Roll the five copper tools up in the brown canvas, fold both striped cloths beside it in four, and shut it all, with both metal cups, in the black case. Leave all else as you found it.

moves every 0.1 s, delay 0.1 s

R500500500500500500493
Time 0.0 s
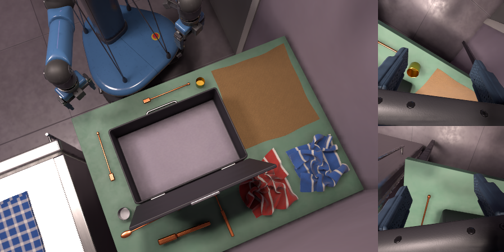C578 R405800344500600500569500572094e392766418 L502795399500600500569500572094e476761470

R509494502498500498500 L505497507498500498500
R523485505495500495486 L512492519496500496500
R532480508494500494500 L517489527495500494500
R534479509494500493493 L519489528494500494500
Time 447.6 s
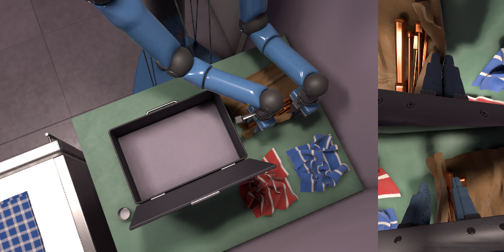C578 R560816319495599488450508586034e492765362 L601820333501599488550489414007e558779405

hold
R500500500
hold
hold
R495506497497500501497
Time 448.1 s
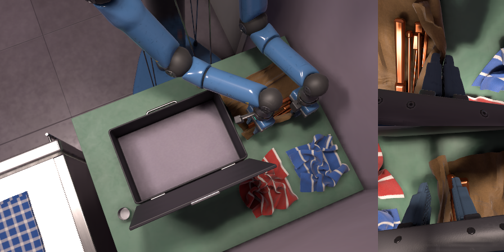C578 R560816319495599487450509586034e492765362 L601820333501599488550489414007e558779405

R491512494495500503496
R490515494495501504500
R491514494495501503500
R494514496496500501500
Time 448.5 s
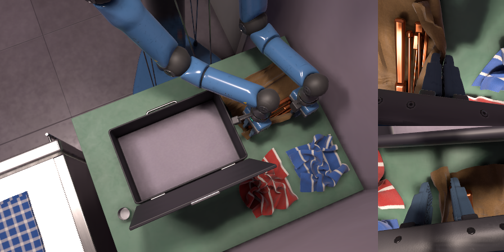C578 R556822316490597480450513586030e490767363 L601820333501599488550489414007e558779405

R497514497
R498514498
R499513498500500500496
R499508500
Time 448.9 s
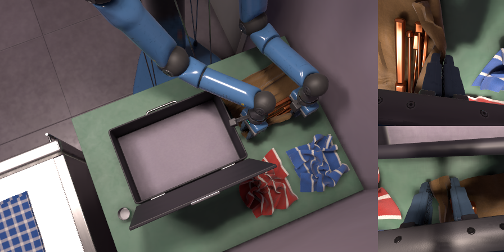C578 R556828315490597478450514585030e489767363 L601820333501599488550489414007e558779405

R499503501500500500491
R498501502
R498500503500500500496
R498499503
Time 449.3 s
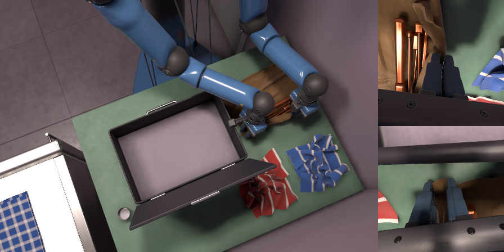C578 R555829316490597478450514585017e489768363 L601820333501599488550489414007e558779405

R499500502500500500496
R499500502
R499500502500500500487
R498500503
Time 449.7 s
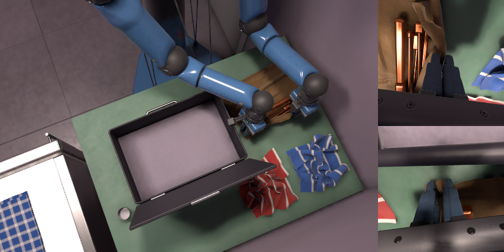C578 R554829317490597478450514585004e488768364 L601820333501599488550489414007e558779405

R498500504
R498500503
hold
hold
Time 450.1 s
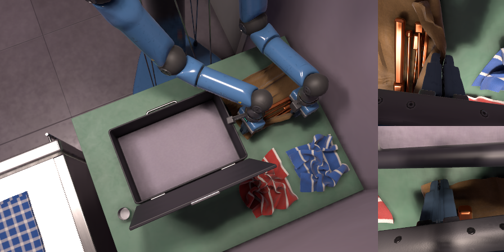C578 R554829318490597478450514585002e487769365 L601820333501599488550489414007e558779405

hold
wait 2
R500496501498500498500 L498500505498500498500
R499493501496500496500 L496500509495500495500
R498491501496500496500 L495499511494499494500
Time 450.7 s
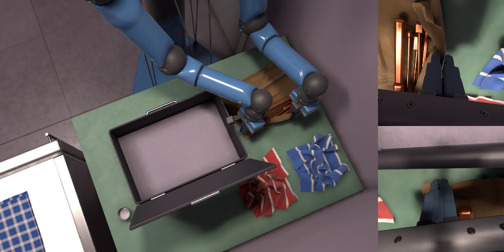C578 R554828318492597476450517585002e485770366 L601820334503599486550486414007e555780409

R498491501496500496500 L495499511494499494500
R499491501495499496500 L495500510495500494500
R499492501495499496500 L495501510495500494500
R499495503496500496500 L495502509495500496500
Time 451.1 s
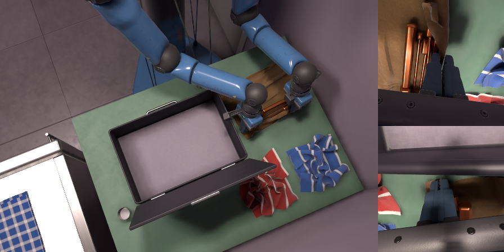C578 R553824318499595469451526583002e480773369 L599820339512597478549475416007e548782419

R497499505496500497500 L496503508495500497500
R497500505495500497500 L496504507495500497500
R497500505495500497500 L496504507495500497500
R497500505496500498500 L496504508495500497500
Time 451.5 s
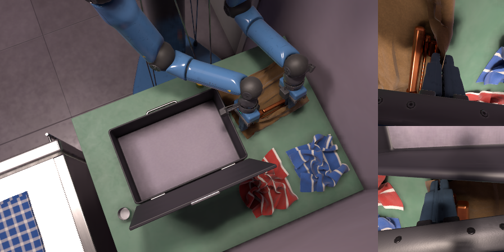C578 R552824320503593463452534581002e476776372 L597822343517594470547466419007e543782427

R497501506496500498500 L496505508495500497500
R497500506495500497500 L496505507495500497500
R496500505496500497500 L496504507496500497500
R498500503498500499500 L497502505
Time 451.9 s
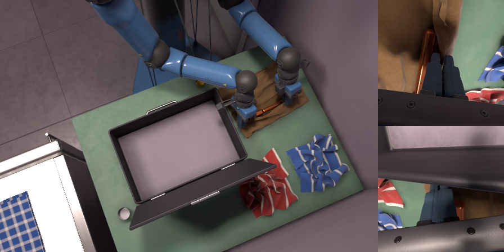C578 R551824323507590457454541579002e471777375 L595824346521591463545458422007e538781434

R499500501499500500500 L499500501499500500500
hold
hold
hold
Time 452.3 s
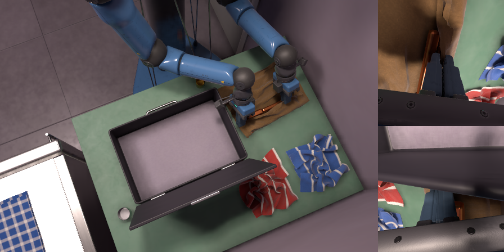C578 R550824323507589456454542578002e471778376 L595824347522590462545456422007e538781435

hold
R500499500500500500510 L499499501500500500505
R500499500500500500507
L500500500
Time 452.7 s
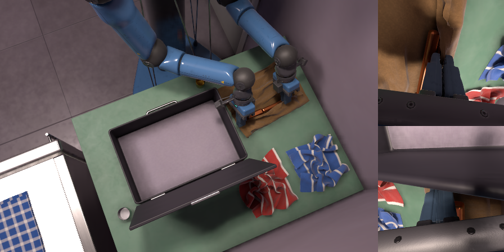C578 R550824323507589456454542578002e471778375 L595824347522590462545456422007e538781435

hold
hold
L500499500500500500497
hold
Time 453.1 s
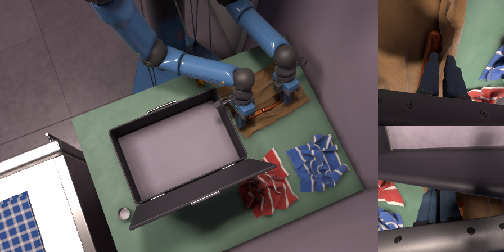C578 R550824323507589456454542578008e471778375 L595824347522590462545456422012e538781435

R500500500
hold
hold
R500500500500500500506 L500500500500500500507
hold
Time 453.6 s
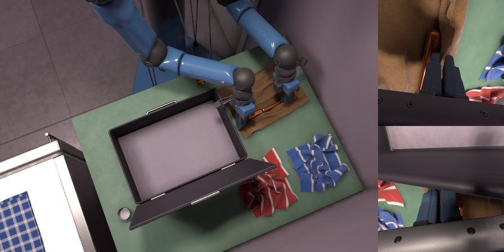C578 R550824323507589456454542578008e471778375 L595824347522590462545456422008e538781435

R500499500
hold
hold
hold
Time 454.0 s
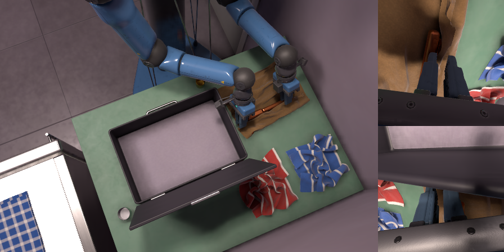C578 R550824323507589456454542578014e471778375 L595824347522590462545456422015e538781435

R499500502 L499499502
R497500507503501501500 L497500507502500501500
R496501512505502503500 L495501512504501502500
R496500513505503503500 L494502514504501502500
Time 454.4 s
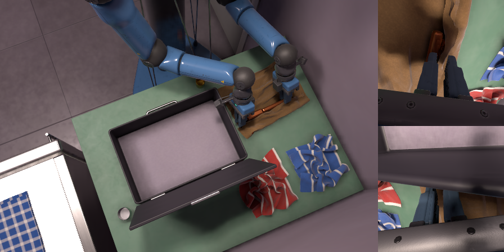C578 R549824326505591459454538580014e471777376 L594824349520591464545459421015e537781436

R495501514505503503500 L494502513504501502500
R495501514505502503500 L495501512504501502500
R496500514506502503506 L496500514504501502505
R498498517507503503500 L499498516507501502500
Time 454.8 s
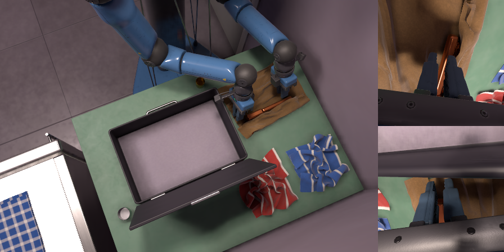C578 R547824332499594467456530585014e472777376 L591825355517594470545465418015e535780438

R499497519507503503511 L501497518509501502511
R500496520507503504500 L503496519509501501500
R500495520507503504506 L503496519510501501516
R500496520507502503500 L503495519510501501500
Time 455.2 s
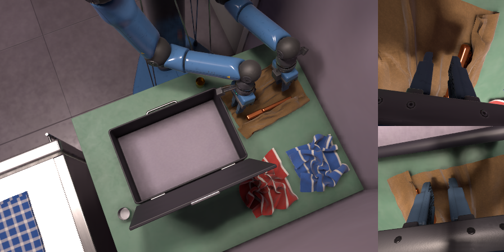C578 R547823341493597477459518589031e475776376 L592823364514597483545478413031e536781436

R500496520508502503505 L504495519510501501505
R500495519508503504500 L503495518510501501500
R500496517506503503500 L502496516509501501500
R500498510 L501498509505500501500
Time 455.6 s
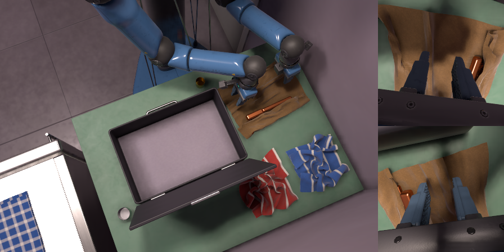C578 R547821349488598488462507592036e478775376 L593821372513599497543491410036e537781434

R499500503501500501500 L501499503
R499500500
hold
hold
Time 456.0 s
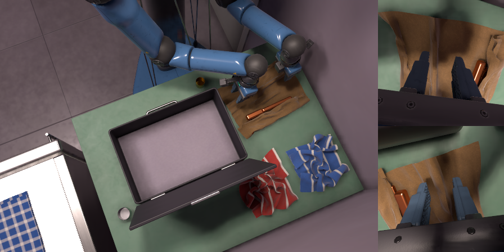C578 R547821350487598489462506592036e478775376 L594821372512599498544493410036e537781434

R494504507502503498500 L496505508501497500500
R489509514503505496500 L493509517502493500500
R486511516503506496500 L491510521502492500500
R486510516503506496500 L490509521502492500500
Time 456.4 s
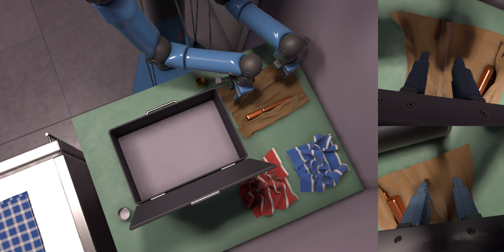C578 R543824355491599493468504595036e472777378 L591824378512599501551495414036e533780438

R486510516503506496500 L491510520502491501500
R488511514503505497500 L492510518502492501500
R493511509502503498500 L495511512501496500500
R497512504 L498512506
